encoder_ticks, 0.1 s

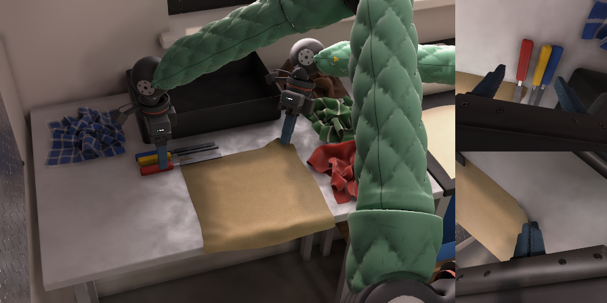R joints 93 4 -95 76 -57 79 11, 727 278 23, -42 28 -87, 72 -48 -50, 2. L joints 126 -9 127 105 57 56 28, 681 589 48, 0 0 -100, 98 21 0, 84. Torso joints 549. Camera -356 519 943, 75 -7 -66, -9 -100 0
3105,2094,971,2914,1396,2946,2177,2,3487,1941,3494,3244,2698,2690,2370,84,549

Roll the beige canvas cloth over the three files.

3105,2093,971,2914,1396,2946,2178,1,3482,1947,3505,3233,2695,2683,2383,87,548
